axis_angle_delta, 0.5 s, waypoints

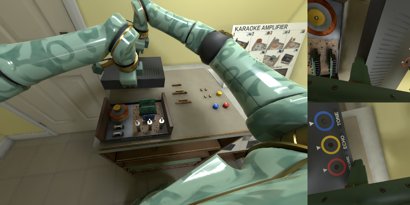R 705 -197 986, 29 15 -95, 90 -39 21, 0. L 525 -116 982, 37 -15 -92, 85 -35 40, 0. Base. Head -27 50. Camera 181 -36 1263, 57 -29 -77, -45 -89 0

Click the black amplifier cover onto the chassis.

right position: -6.3 -1.3 2.0; rotation: 0.05 0.07 -1.00 26.4
left position: 0.0 4.5 3.0; rotation: 0.09 0.11 -0.99 27.2
base: 0.0 0.1 0.0
